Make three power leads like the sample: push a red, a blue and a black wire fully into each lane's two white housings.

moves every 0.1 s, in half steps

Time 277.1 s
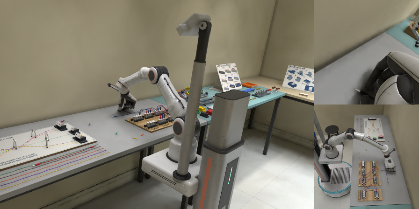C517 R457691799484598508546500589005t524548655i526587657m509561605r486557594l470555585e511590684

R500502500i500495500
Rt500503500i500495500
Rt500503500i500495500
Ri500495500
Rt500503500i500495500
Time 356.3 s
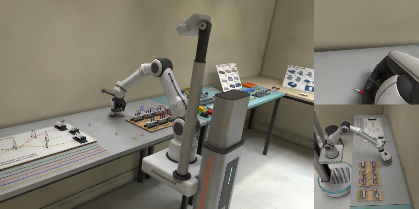C517 R441691770483598501503500600000t524554654i527576657m509562601r486558589l470557581e514575669

hold
hold
R500492497
R500484497
R500470500
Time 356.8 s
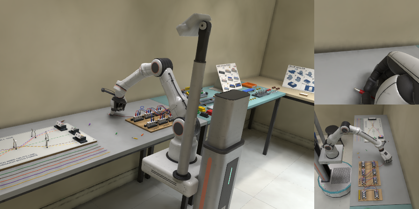C517 R441689770483599501503500600000t525554654i527576657m509562600r486558589l469557581e514575669

R501464501t500504498i500496498m500500498r500500498l501500499
R503474500t501505498i501495498l501500498
Ri501494497m500500496r500501496l500501497
Rt501506497m500500496r500501496l500501497
Rm500500496r500501496l500501497
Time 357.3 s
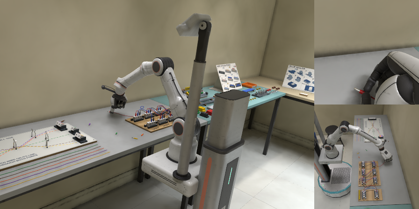C517 R441685770483599501503500600000t525554655i526576657m509562595r486559585l469558577e515573668

R501496499m500500496r500501496l501501497
R506486497500498497500m500500496r500501496l500501497
R513472493501496493500
R521452487501494484500m500501497r499501497l500501498
R525438483500490477500
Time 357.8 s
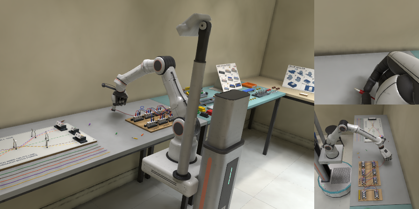C517 R444678768491600501499499600000t524554655i526576657m509563590r486560580l469559573e517571665

R527428482501486470500t501507497m500501498r499502499
R528430480501484467500t501508496i501493496
R531436472501482465500t501509495i501492495
R537448463503484463500t501511495i502490495
R542462452504484465500i502489494
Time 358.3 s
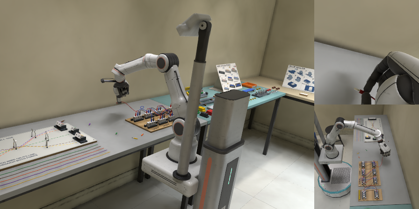C517 R454662761520598504484499599000t524554655i526576657m509564589r485561580l469560573e520566658

R547472448506484466500t502513493i503488493
R549476442507484465500
R551476441510484465500i502488493
R551478441510484465500
R551480441508484466500
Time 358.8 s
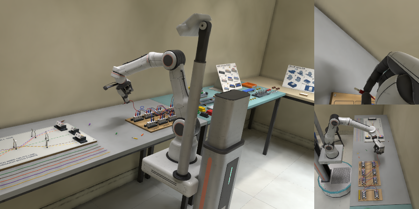C517 R469655746547586518469497595000t524554654i526576657m509564589r485561580l469560573e527559646

R551480441508484466500
R552478439510486465500
R552480439510486465500
R552482442511486466500
R556490449513486467500
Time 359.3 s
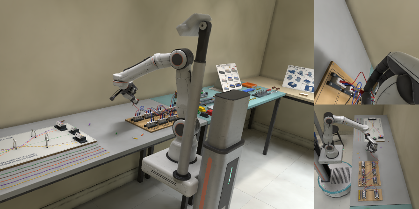C517 R483649731566566535455499589000t524554654i526576657m509564589r485561580l469560573e536555635

R561502459515486467500
R568516472517486469500
R574528483517484469500
R574536491516486473500
R569540493513490479500
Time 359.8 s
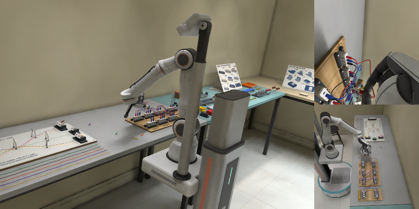C517 R502654727574541553443499582000t524554654i526576657m509564589r485561580l469560573e542553630

R557546497507494484500
R538550501
R521552504
R510550504t502509495i502492495m500501500r500500499l500500499
R504538504500500500500t502508496i502493496
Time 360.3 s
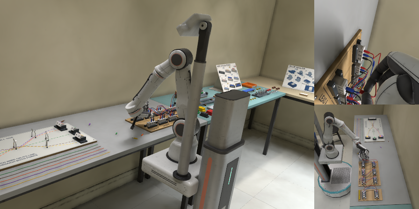C517 R509667727575536555441500581000t524554654i527576657m509564589r485561579l468560572e535555635

R504524501t501507497i501494497
R503510500t501506497i500495497
hold
Ri501495497
hold
hold
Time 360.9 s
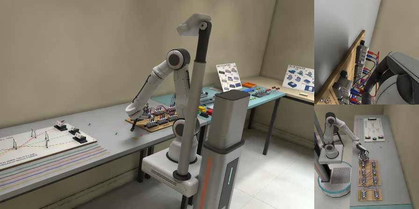C517 R509669727575536555441500581000t524554655i526576657m510564589r485561579l468560572e532556637

R501504501
R503510503
R503510503
R503506500
R503506500
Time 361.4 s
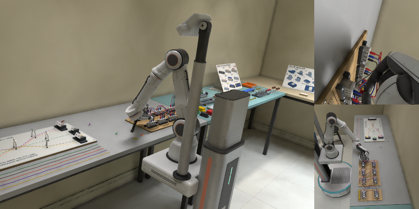C517 R510671728575536555441500581000t524554655i526576657m510564589r485561579l468560572e530557638

R501506499
hold
hold
R501500501
hold
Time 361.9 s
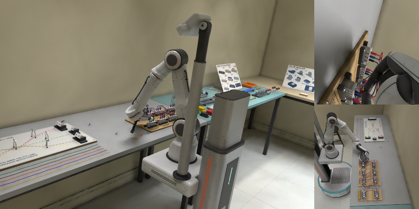C517 R510672728575536555441500581000t524554655i526576657m510564589r485561579l468560572e529557638

hold
hold
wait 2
R499502496t501507497i501494497r500500501l501500501
R497504494t502511495i502490495m500499501
R496506493t502511494i502490494
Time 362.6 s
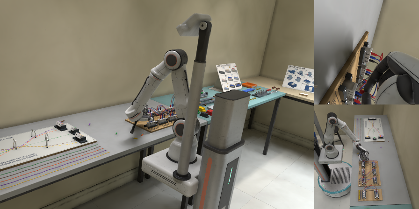C517 R509673727575536555441500581000t524555655i526576657m510564589r486561580l468560573e529557639

R496508493t502513493i502488493
R500510494t503515492i503486492r500500499
R500508497t503518490i503484490m500501499
R501506499t504520489i504481488
R503506497t504521487i503478485
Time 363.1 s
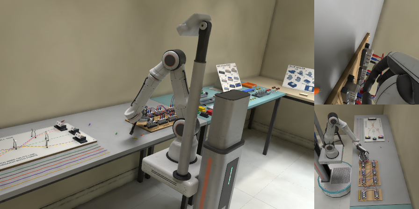C517 R508674727575536555441499581000t523555655i528576658m510564589r486561580l469560573e527558639

R504508496t505523486i503476483
R504508496
R503510497i505477484
R503512497
R504512496
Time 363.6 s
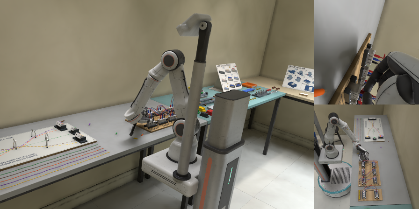C517 R509676726575536555441499581000t522556654i526576658m510564589r486561580l469560573e525558640

R504514496
hold
hold
hold
R504506499
R503502500
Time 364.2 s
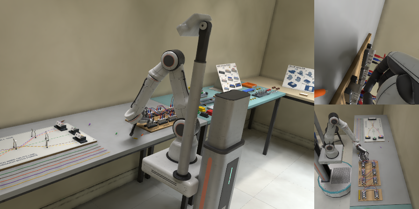C517 R509676726575536555441499581000t521556654i526576658m510564589r486561580l469560573e525558640

R503498500
R501494501
hold
hold
hold
Rt502512494i502488493
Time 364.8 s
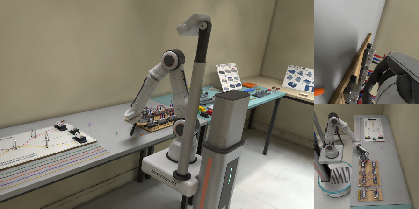C517 R509675726575536555441500581000t523555654i526576657m510564589r486561580l469560573e526558640

R500496497t499500500i500499500
Rt500499500i500501500
Rt500498500i500502500
Rt500498500i500503500
Rt500497500i500503500
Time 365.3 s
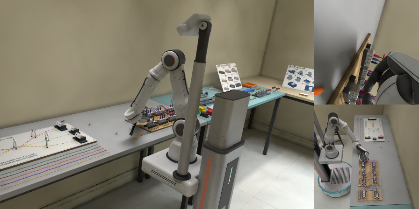C517 R508675726575536555441500581000t523553655i526579658m510564589r486561580l469560573e526558639

Rt501492500i499509500m500498506r500500504l501497503
Rt501487500i498513499m500497510r500499506l500498504
Rt501483500i498516499m499498512r500495507l501497508
Rt500487500i498513499m499500509r500497508l501499505
Rt500493500m499500506r500500505
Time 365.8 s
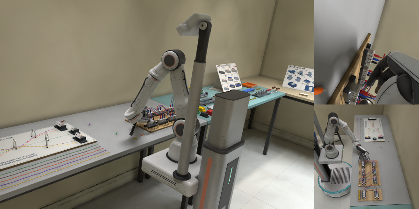C517 R508675726575536555441500581023t524535655i524597657m509562602r486557589l469556580e526558640

Rm500500504r500501505l501500502
Rr500500503l500500502
Rl500500502
R500500500r500499502l500500502
R497498497l501500502
R494496494r500500501
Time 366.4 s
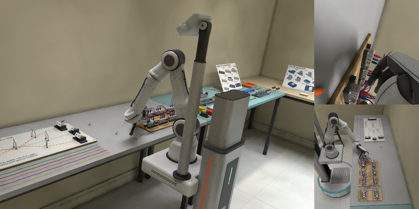C517 R508675726575536555441500581025t524534655i523599656m509562605r486557594l469556583e526558639

R489492492l501499501
R484484487
R480474483
R476462479
R473450470497498503500
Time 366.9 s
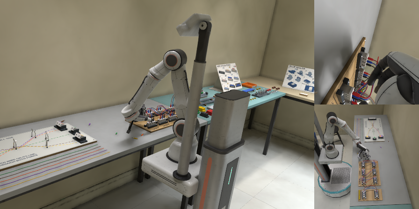C517 R503669722575536555441500581025t524534655i523599656m509562605r486557594l470555584e529557636

R473438462492494509500
R476426453489490514500
R477418446486488517500
R479418442482488518500
R480418443482488518500
